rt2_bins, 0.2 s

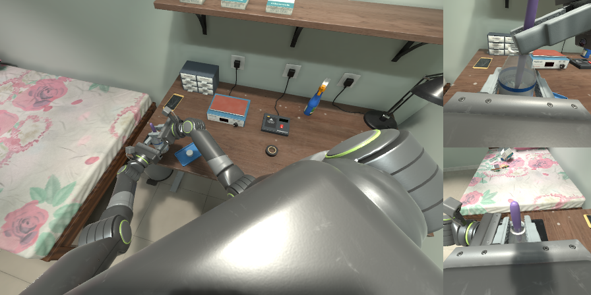R 639 -6 197, 63 65 -42, 72 -70 1, 26. L 652 -20 130, 58 -81 -5, -82 -58 0, 56. Camera 117 -34 776, 46 -26 -85, -49 -87 0

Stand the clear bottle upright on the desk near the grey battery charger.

0 128 128 128 128 128 128 202 128 128 128 128 128 128 58
